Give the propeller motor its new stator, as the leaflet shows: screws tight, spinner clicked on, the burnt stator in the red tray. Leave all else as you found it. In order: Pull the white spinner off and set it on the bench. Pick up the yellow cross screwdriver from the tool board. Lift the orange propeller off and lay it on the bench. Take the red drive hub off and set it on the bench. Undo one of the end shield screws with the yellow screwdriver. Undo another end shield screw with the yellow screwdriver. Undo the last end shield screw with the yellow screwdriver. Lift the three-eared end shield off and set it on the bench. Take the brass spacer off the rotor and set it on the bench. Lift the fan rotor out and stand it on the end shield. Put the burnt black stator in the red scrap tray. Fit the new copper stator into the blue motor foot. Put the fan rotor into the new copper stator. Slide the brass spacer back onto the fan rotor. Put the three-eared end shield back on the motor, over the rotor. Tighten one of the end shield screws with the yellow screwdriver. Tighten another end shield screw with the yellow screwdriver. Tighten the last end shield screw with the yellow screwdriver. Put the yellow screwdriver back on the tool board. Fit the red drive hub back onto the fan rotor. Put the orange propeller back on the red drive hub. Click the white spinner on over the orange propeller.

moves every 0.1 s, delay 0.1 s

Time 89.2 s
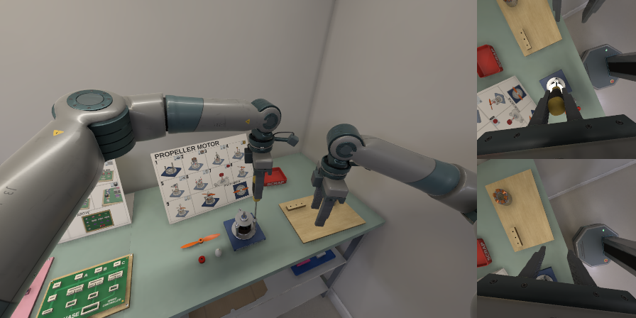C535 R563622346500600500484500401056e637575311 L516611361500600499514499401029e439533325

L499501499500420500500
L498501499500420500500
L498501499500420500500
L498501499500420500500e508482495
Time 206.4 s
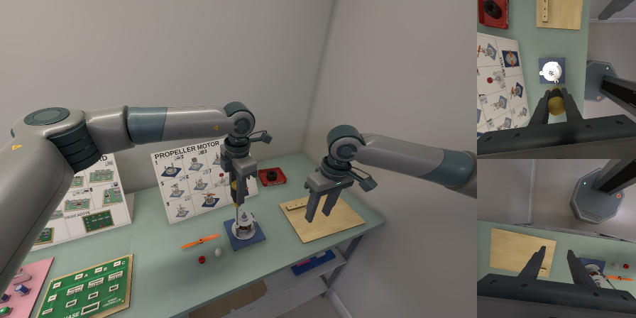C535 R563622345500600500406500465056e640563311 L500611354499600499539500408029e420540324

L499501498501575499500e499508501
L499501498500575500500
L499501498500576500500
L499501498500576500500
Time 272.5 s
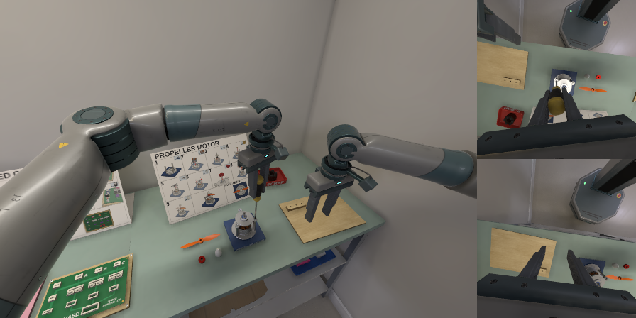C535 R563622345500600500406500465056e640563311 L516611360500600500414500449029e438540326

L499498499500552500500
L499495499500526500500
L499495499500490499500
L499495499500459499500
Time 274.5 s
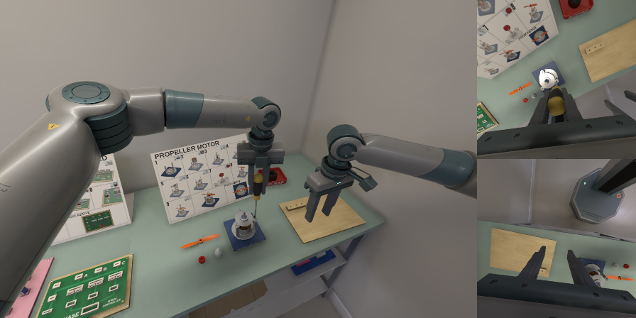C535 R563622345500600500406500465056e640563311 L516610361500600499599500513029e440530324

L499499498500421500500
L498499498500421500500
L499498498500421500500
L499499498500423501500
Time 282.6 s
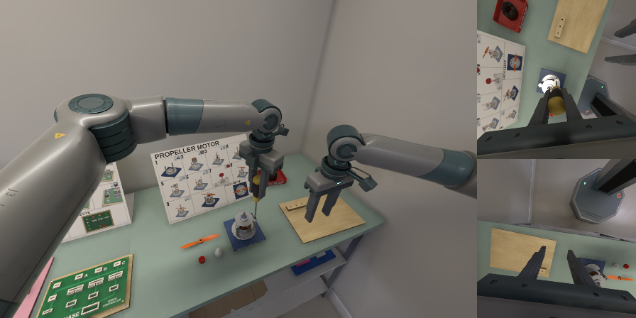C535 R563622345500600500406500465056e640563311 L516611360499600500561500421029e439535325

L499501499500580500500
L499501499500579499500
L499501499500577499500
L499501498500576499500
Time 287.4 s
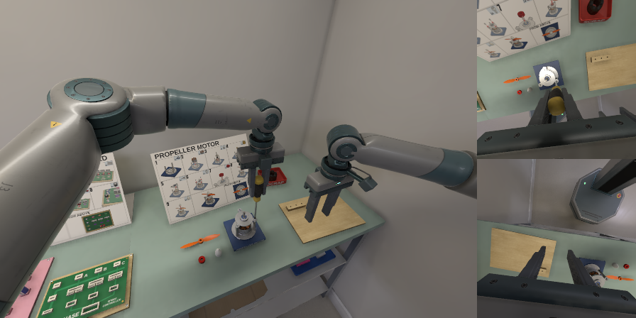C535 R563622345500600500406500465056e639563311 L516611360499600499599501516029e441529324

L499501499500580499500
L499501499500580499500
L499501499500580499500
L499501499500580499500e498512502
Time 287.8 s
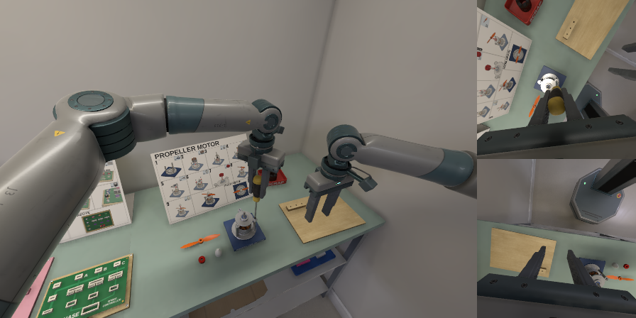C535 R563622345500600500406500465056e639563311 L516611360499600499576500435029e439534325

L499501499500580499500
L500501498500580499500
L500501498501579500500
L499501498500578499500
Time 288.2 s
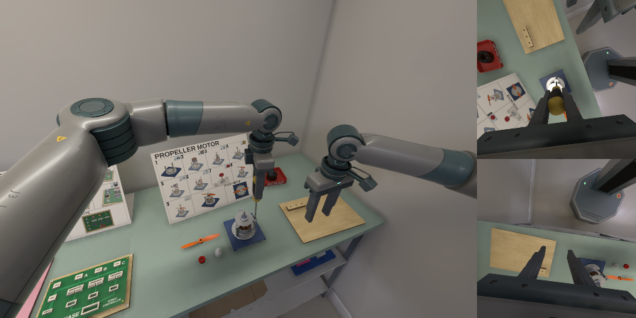C535 R563622345500600500406500465056e640563311 L516611360499600500499500400029e439537325

L499501499500577499500
L499501499500576499500
L499501498500576499500
L499501498500575499500
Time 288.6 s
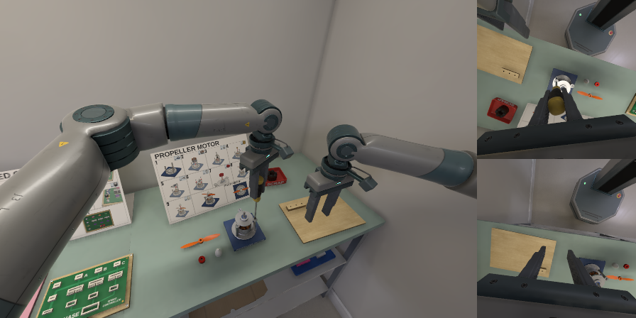C535 R563622345500600500406500465056e640563311 L516611360499600500424500435029e438540326

L499499499500560500500
L499495499
L499494499500501500500
L499494499500467499500
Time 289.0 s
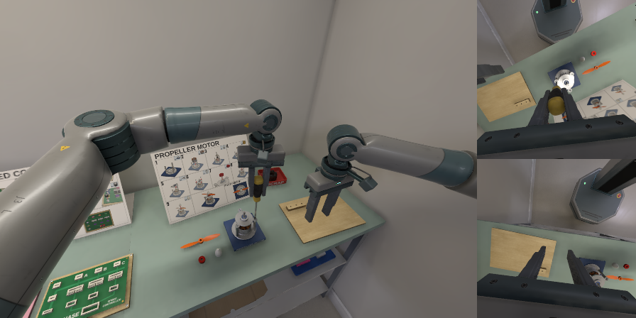C535 R563622345500600500406500465056e640563311 L516611360500600500400500497029e438542326

L499496498500443499500
L499498499500431500500e502491498
L499498499500427500500
L500498499500424500500
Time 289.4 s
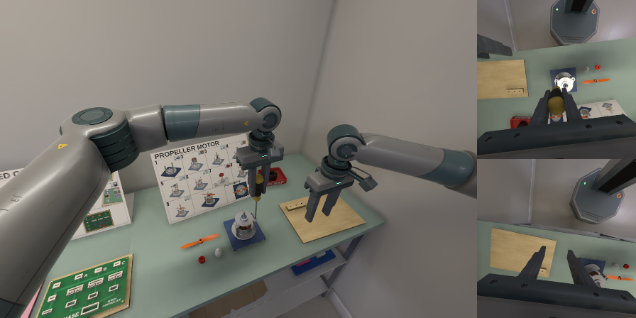C535 R563622345500600500406500465056e640563311 L516610360500600500412500452029e438540326

L500499499500423500500
L499499499500422500500
L499499499500422500500
L499499499501421500500
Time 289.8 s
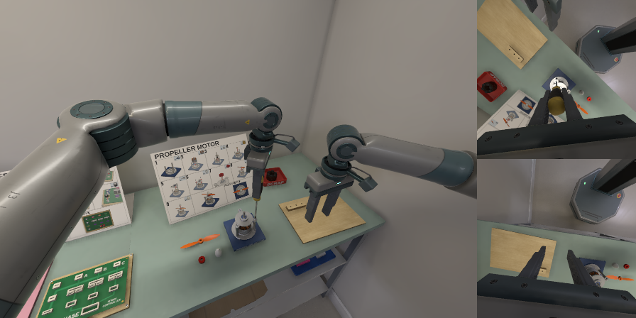C535 R563622345500600500406500465056e639563311 L516610360500600500478500403029e438537325

L499498499501421500500
L498498499501421500500
L498498499500421500500e505487497
L499499499500421500500
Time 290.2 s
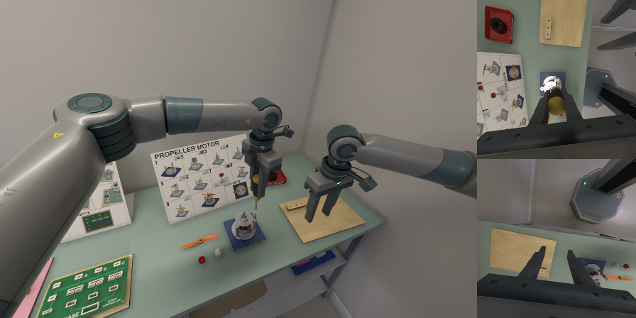C535 R563622345500600500406500465056e639563311 L516610361499600500560500420029e439534325

L499499499500421500500
L499498499501422500500
L499498498501422500500
L498498498500422500500
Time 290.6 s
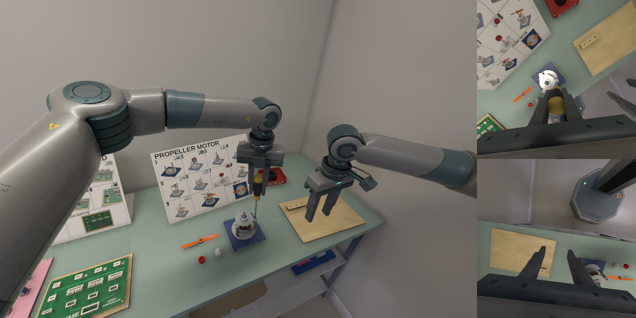C535 R563622345500600500406500465056e639563311 L516610361500600500600500495029e440529323

L498499498500421500500
L498499498500421500500
L499499498500421500500
L499498498500421500500
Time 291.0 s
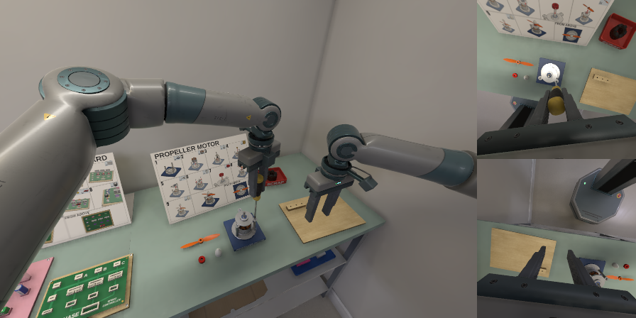C535 R563622345500600500406500465056e639563311 L516610361500600500568500573029e442524322

L499500498500434500500
L499503498500457500500
L499505498
hold
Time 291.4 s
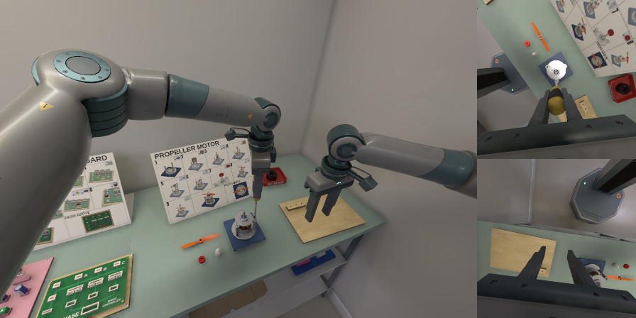C535 R563622345500600500406500465056e639563311 L515610360500600500500500600029e444519320

L498502499
hold
hold
L499501499500524500500
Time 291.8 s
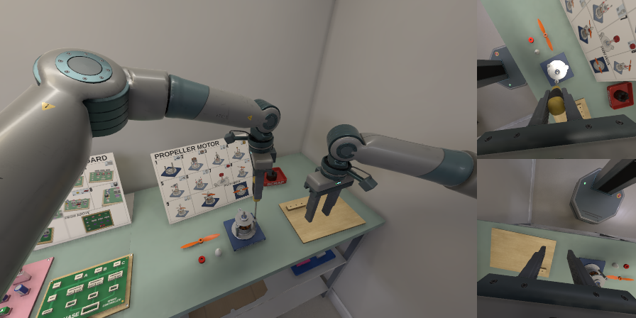C535 R563622345500600500406500465056e639563311 L516611360500600500493500600029e444519320

L499501499500549500500
L499501499500568500500
L499501499500576500500
L498501499500579500500e495519506
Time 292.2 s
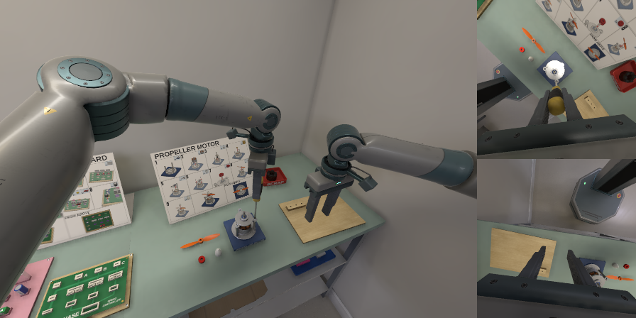C535 R563622345500600500406500465056e639563311 L516611361500600499532501595029e443522321

L498501499500580499500
L499501499500580499500
L499501499500579500500
L499501499500579500500
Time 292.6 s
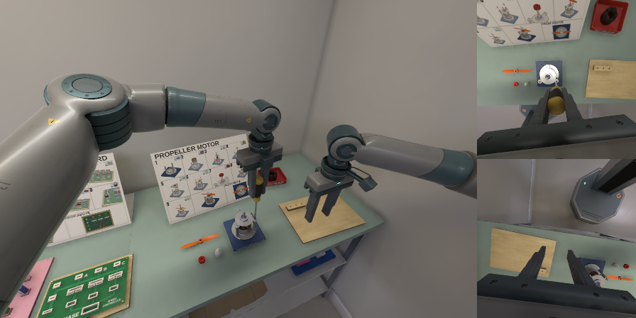C535 R563622345500600500406500465056e639563311 L516611361500600499593500537029e441527323

L499501499500580500500
L499501499500580499500
L499501499500580499500
L499501499500580499500
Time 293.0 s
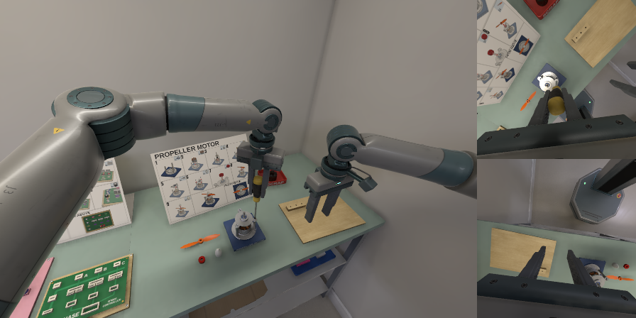C535 R563622345500600500406500465056e639563311 L516611360499600499588501453029e440532324

L499501499500580499500
L499501499500580499500
L499501499500580500500e500512502
L499501498500578500500
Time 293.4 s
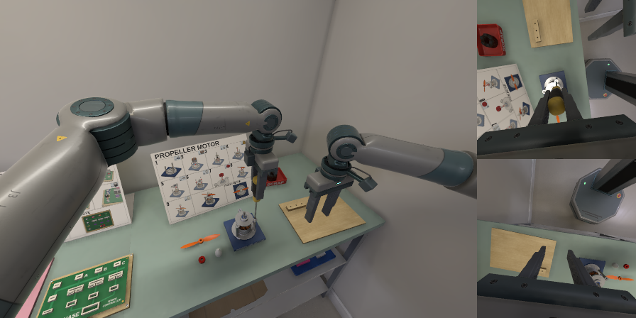C535 R563622345500600500406500465056e639563311 L516612360499600500520500402029e439537325

L499501498500577499500
L499501498500577499500
L499501498500577499500
L499501498500576500500
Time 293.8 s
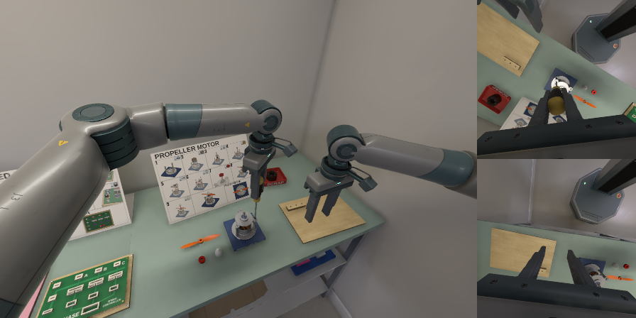C535 R563622345500600500406500465056e639563311 L516612360499600500439500420029e438539326

L499501499500575500500
L499499499500559500500
L499495499499536500500
L499494499500501499500
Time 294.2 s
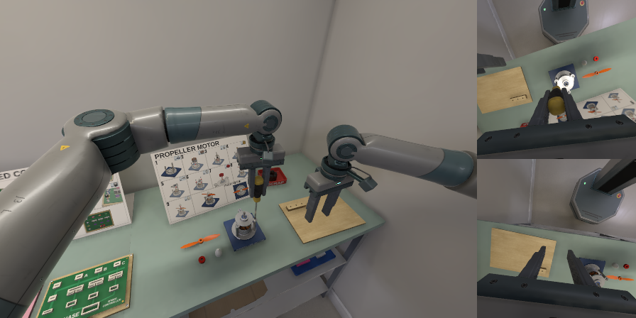C535 R563622345500600500406500465056e640563311 L516612360500600501401500488029e438542326

L499494499500467499500
L499496498500443500500e504491499
L499498498500432500500
L500498499500427500500
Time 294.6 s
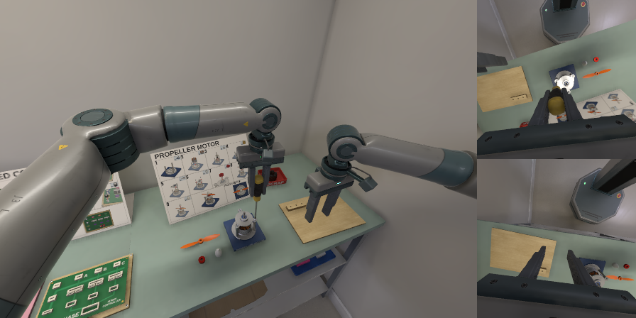C535 R563622345500600500406500465056e640563311 L516610360500600500405500470029e437541326

L500499499500424500500
L499499500500422500500
L499498499501422500500
L499498499501422500500
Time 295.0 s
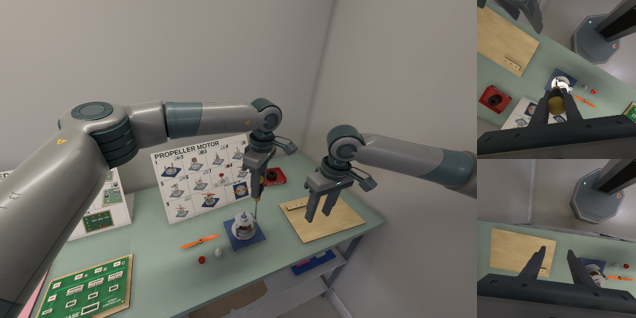C535 R563622345500600500406500465056e639563311 L516610360500600500457500410029e438538325

L499498499501422500500
L499499499500421499500
L498499499500421499500e505488498
L498499499500421500500
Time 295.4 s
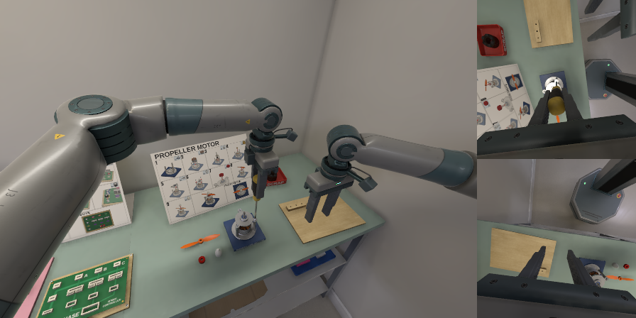C535 R563622345500600500406500465056e639563311 L516610360499600500541500409029e439535325

L498498499500421500500
L499498499500421500500
L499498499500421500500
L499499498500421500500
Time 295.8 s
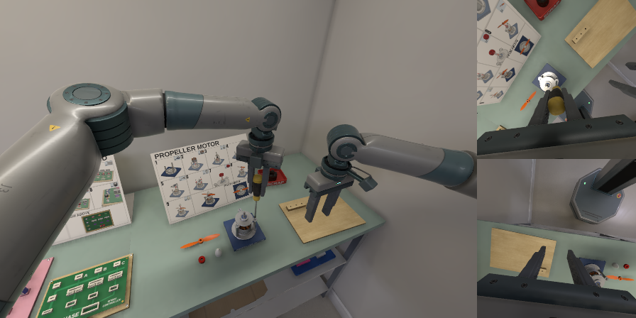C535 R563622345500600500406500465056e639563311 L516610361500600500596500474029e440530324

L498499498500422500500
L499499498500422500500
L498498498500422500500
L499498498500421501500
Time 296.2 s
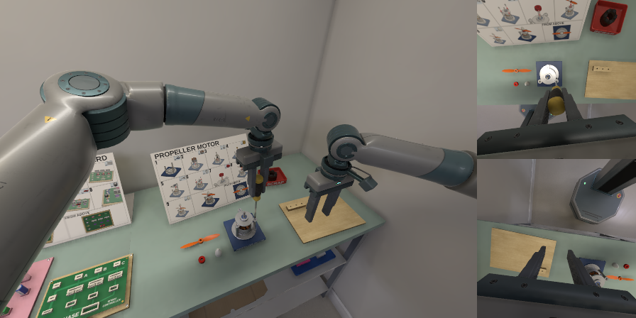C535 R563622345500600500406500465056e639563311 L516610361500600500582500557029e441525322

L499498498500421500500
L499500498500434500500
L499504498500457500500
L498505498
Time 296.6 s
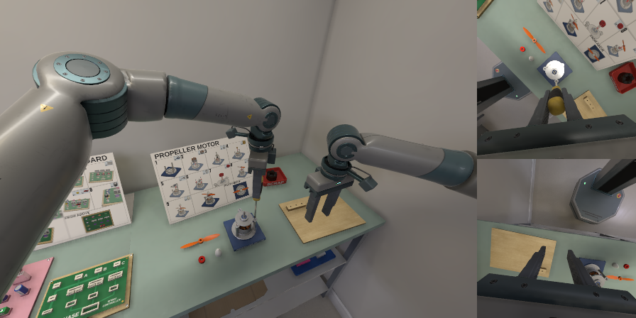C535 R563622345500600500406500465056e639563311 L516610360500600500512500599029e443519320

L499504498
hold
hold
hold
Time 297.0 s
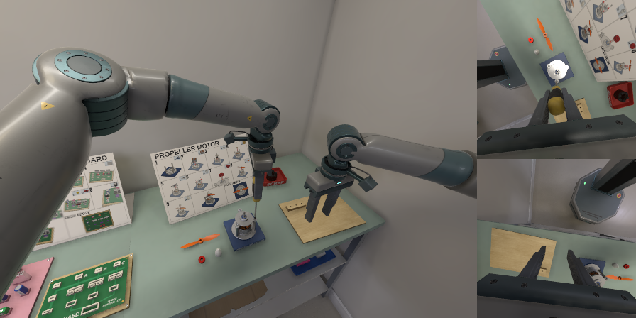C535 R563622345500600500406500465056e639563311 L516611360501600500494500600029e444519320

L499501499500523500500
L499501499500546500500
L499501499500565500500e496517506
L499501499500572500500
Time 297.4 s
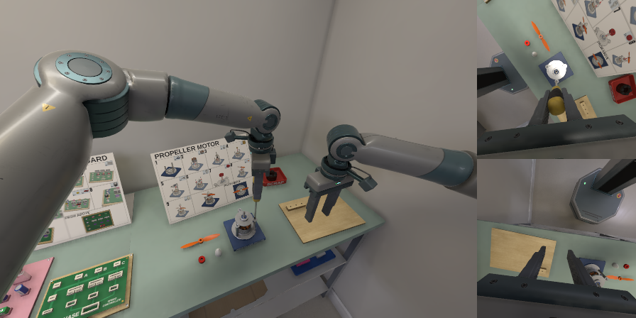C535 R563622345500600500406500465056e639563311 L516611360500600500512500599029e443520321

L499501499500575500500
L499501499500575500500
L499501500500576500500
L499501500500576499500
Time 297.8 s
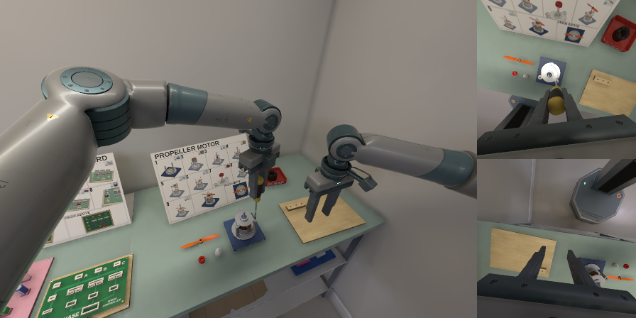C535 R563622345500600500406500465056e639563311 L516611360500600499579501561029e442525322

L499501500500576499500
L499501499500576499500
L499501499500576499500
L499501499500576499500
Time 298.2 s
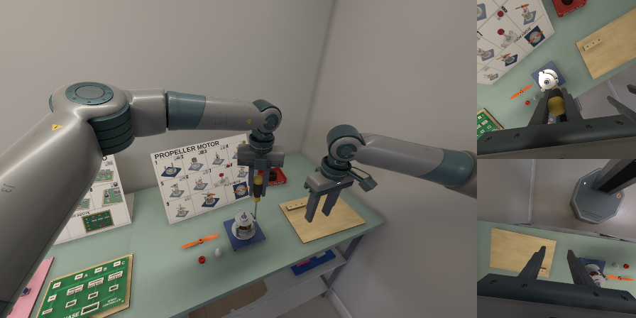C535 R563622345500600500406500465056e639563311 L516611361499600499598501483029e440530324

L499501499500576499500
L499501499500576499500
L499501498501577499500
L499501498501573499500
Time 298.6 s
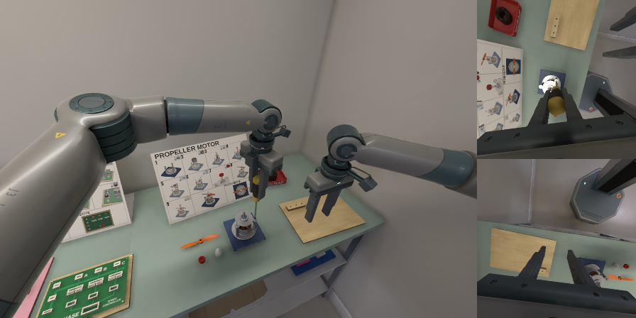C535 R563622345500600500406500465056e639563311 L516612361499600499555500416029e439535325

L499501498500555500500
L500501499
hold
hold
